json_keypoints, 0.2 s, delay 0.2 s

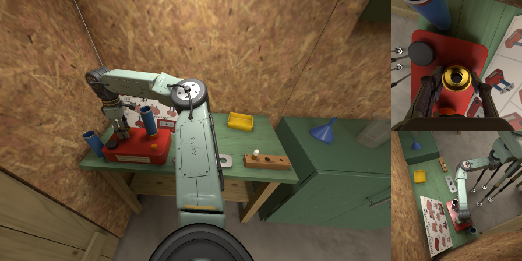R 697 383 907, 0 0 -100, 97 24 0, 58. Base. Head 5 43. Camera 239 7 1354, 73 6 -68, 9 -100 0
{"arm": {"points": [697.4, 383.1, 1026.7, 659.5, 373.5, 906.7, 735.0, 392.1, 906.6]}, "base": [0.0, 0.0, 0.000], "head": [0.087, 0.744]}

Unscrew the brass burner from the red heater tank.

{"arm": {"points": [697.4, 383.1, 1026.7, 665.5, 372.2, 906.8, 728.9, 393.5, 906.6]}}
